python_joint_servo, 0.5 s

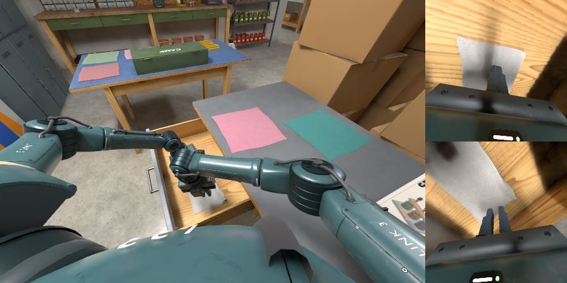R joints 66 -20 -104 64 -116 89 72, 362 135 727, 14 -23 -96, 30 -92 26, 12. L joints 61 50 -97 85 76 -41 -100, 490 243 670, 22 -26 -94, 62 -71 34, 0. Torso joints 352. Base. Head 18 46. Camera 106 25 1281, 66 22 -72, 31 -95 0
right.servo_j([1.158, -0.346, -1.821, 1.121, -2.031, 1.550, 1.249])
right.gripper.move(0.012)
left.servo_j([1.064, 0.866, -1.687, 1.482, 1.324, -0.711, -1.744])
left.gripper.move(0.000)
torso.move(0.352)
base.move(0.000, 0.000, 0.000)
head.move(0.320, 0.799)

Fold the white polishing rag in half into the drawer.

right.servo_j([1.142, -0.358, -1.741, 1.120, -2.019, 1.582, 1.538])
right.gripper.move(0.019)
left.servo_j([1.062, 0.864, -1.689, 1.478, 1.325, -0.711, -1.746])
